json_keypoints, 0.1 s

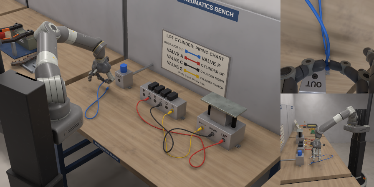R 737 255 82, 24 6 -97, 1 100 7, 6, tips 0 -16 158, 30 94 176, 0 13 161, -30 94 177. Base. Camera -958 -1121 1401, 70 46 -54, 55 -84 0
{"arm": {"points": [708.4, 247.4, 198.4, 736.5, 242.1, 81.1, 736.8, 267.7, 82.9], "thumb": [0.0, -16.3, 158.3], "index": [30.3, 94.4, 176.3], "middle": [0.0, 12.7, 161.4], "ring": [-30.3, 94.3, 176.6]}, "base": [0.0, 0.0, 0.000]}

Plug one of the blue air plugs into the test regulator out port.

{"arm": {"points": [706.0, 246.6, 196.9, 730.2, 239.3, 79.2, 733.4, 259.0, 80.3], "thumb": [0.0, -1.6, 149.2], "index": [30.3, 94.2, 176.4], "middle": [0.0, -11.4, 145.3], "ring": [-30.3, 94.2, 176.7]}, "base": [0.1, 0.0, 0.000]}
